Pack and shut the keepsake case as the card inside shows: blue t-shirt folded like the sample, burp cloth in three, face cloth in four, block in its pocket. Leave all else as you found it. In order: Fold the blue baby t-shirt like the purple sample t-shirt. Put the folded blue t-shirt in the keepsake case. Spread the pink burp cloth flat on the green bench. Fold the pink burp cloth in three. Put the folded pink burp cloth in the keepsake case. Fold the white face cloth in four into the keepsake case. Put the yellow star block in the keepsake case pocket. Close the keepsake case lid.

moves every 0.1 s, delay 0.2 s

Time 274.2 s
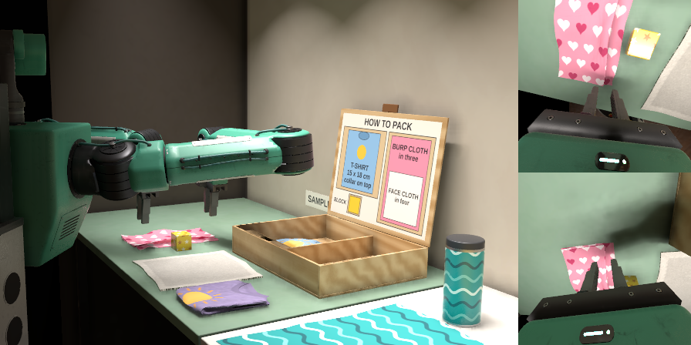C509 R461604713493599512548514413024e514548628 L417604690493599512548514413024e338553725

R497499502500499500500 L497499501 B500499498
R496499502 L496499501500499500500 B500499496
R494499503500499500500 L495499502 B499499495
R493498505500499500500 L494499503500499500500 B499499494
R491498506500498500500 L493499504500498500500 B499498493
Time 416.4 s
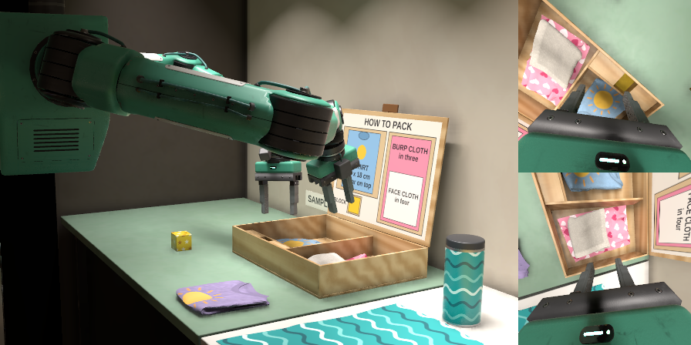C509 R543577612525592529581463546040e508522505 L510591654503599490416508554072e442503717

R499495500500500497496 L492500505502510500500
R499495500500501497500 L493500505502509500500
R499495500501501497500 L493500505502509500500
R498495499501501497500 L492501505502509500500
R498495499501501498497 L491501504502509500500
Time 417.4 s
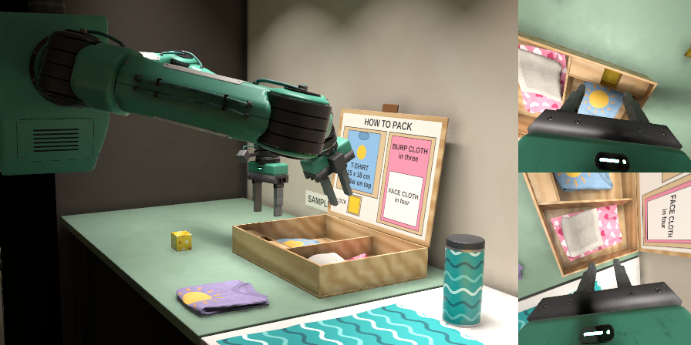C509 R543573611535588531578454543033e508522503 L502592660500600497441502581072e439502720

R498496499501501497500 L493501505501509500500
R498497500500500498500 L495500503
hold
hold
hold
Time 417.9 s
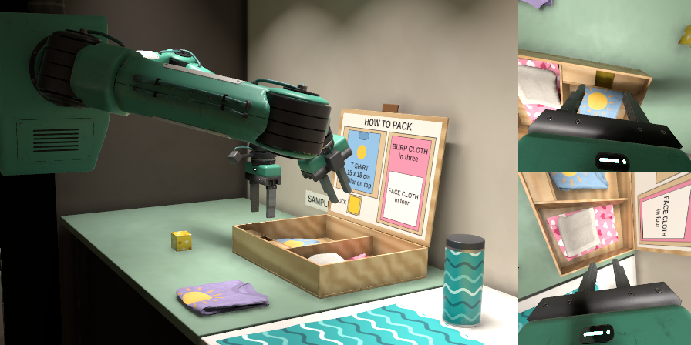C509 R543571611540586531576450541030e508521502 L499593662500600499452501588072e437501721

R499499500 L483499511
L467499521
L461499525
L462499524e470496522
L465500522e473495518
L468499519
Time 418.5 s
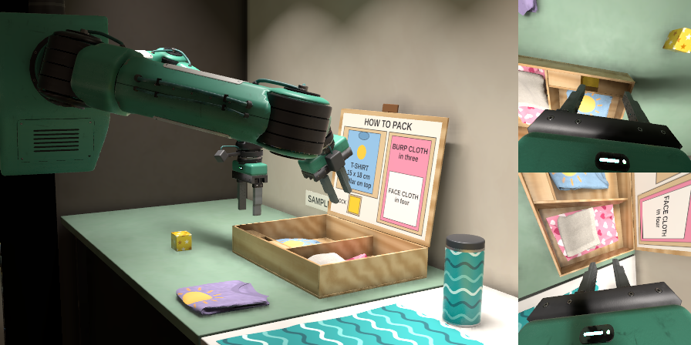C509 R543571611540586531576450542030e508521502 L489593669500600499452501588072e428500729

L468499517
L469500516
L470500514
L471501513
L473502512
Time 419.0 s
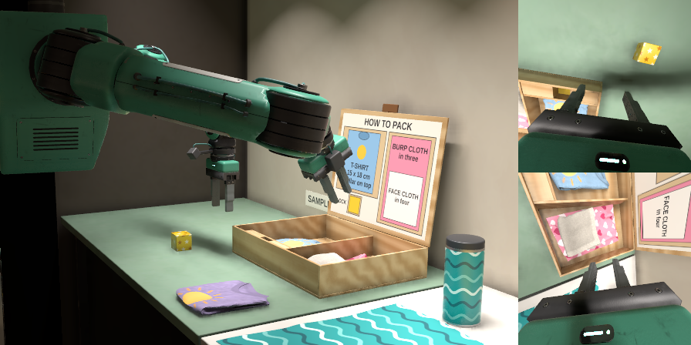C509 R543571611540586531576450542030e508521502 L471593680500600499452501588072e411498740

L474504511
L474505510
L475506509
L476507507e483501504
L477509506e484502504
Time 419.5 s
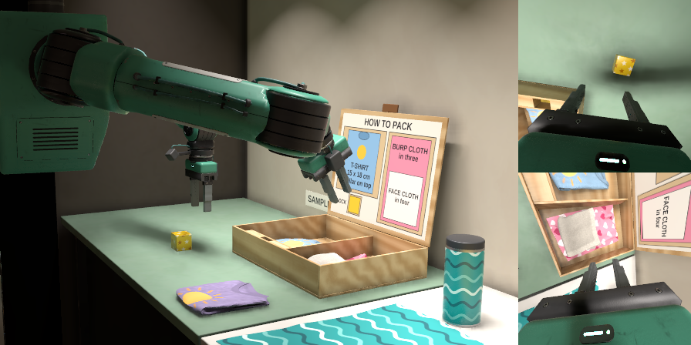C509 R543571611540586531576450542030e508521502 L456595687500600499452501588072e396499745

L479509505e481509505
L481508504e480515503
L488505502e486511503
hold
hold
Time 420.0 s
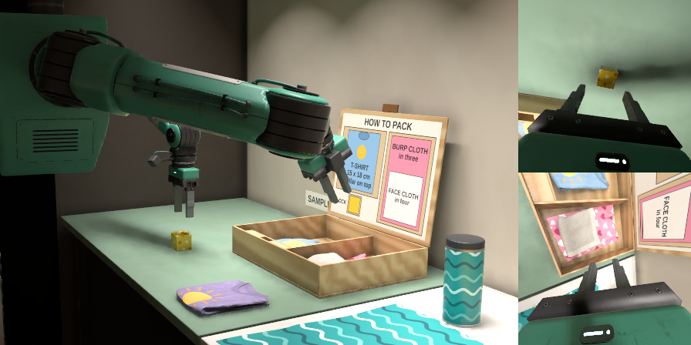C509 R543571611540586531576450542030e508522502 L445600691500600499452500588072e385503748

hold
hold
hold
hold
hold
L499507498500501500496
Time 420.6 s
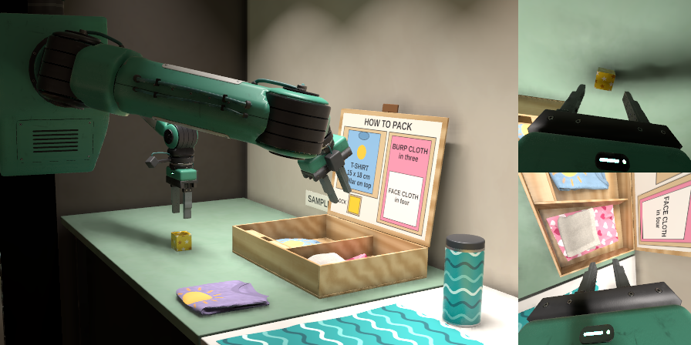C509 R543571611540586531576450542030e508522502 L444601691500600499452500588072e383504748

L498515497500502500492
L498517498
L498516499501501499496
L498515498501502499500
L499513498500502500500
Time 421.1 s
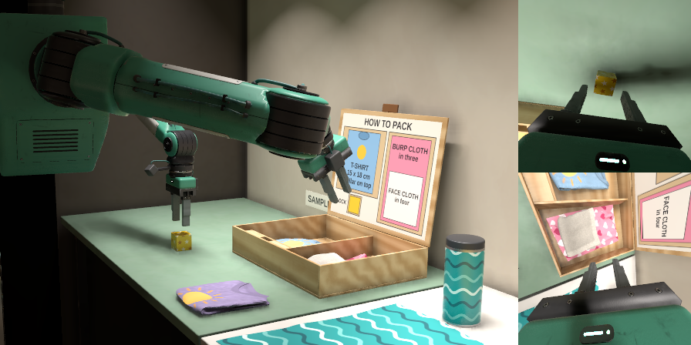C509 R543571611540586531576450542030e508522502 L443607690500600499454500589060e385506748

L499512499
L499512500
L499511499
L499508499500500500497
hold
